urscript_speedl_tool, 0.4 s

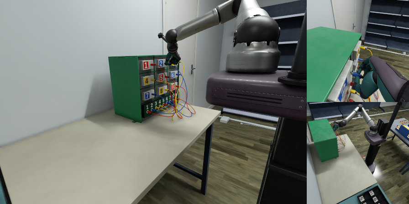R 99 73 1042, -36 86 37, 67 -4 74, 1, tips 18 34 106, 19 56 108, 7 45 62, -10 43 56, -22 42 51. Base. Camera 418, -1 31 95, 100 3 0

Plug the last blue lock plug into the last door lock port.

speedl(in_tool([0.001, 0.001, 0.001, 0.00, 0.00, 0.00]), a=5)
rq_move(255)
set_thumb([0.002, 0.013, -0.008])
set_index([0.004, -0.015, -0.010])
set_middle([0.000, 0.000, 0.000])
set_ring([0.000, 0.000, 0.000])
set_little([0.000, 0.000, 0.000])
set_base([0.000, 0.000, 0.000])
